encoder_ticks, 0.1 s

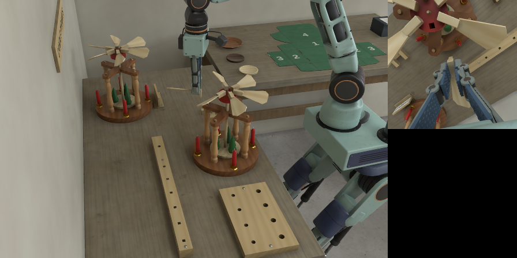R joints 35 20 33 84 -10 79 25, 512 -85 266, 0 1 -100, 44 90 1, 11. Torso joints 296. Base. Camera 823 1000 900, -22 -79 -58, -96 27 -1
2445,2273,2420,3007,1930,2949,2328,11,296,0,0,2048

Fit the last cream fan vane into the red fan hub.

2469,2184,2416,3058,1981,2979,2350,0,296,0,0,2048
